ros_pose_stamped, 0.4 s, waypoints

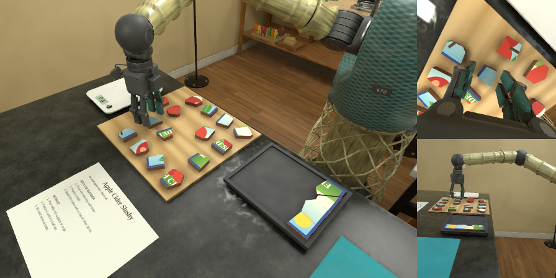R 820 -504 50, 0 0 -100, -98 -20 0, 54. Camera 1183 5 505, -58 -46 -68, -62 78 0
pose: {position: {x: 0.8200, y: -0.5039, z: 0.0501}, orientation: {x: 0.775, y: -0.633, z: 0.003, w: 0.000}}
gripper: {position: 0.0540}

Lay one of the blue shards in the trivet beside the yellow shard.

pose: {position: {x: 0.8201, y: -0.5023, z: 0.0504}, orientation: {x: 0.775, y: -0.632, z: 0.003, w: 0.000}}
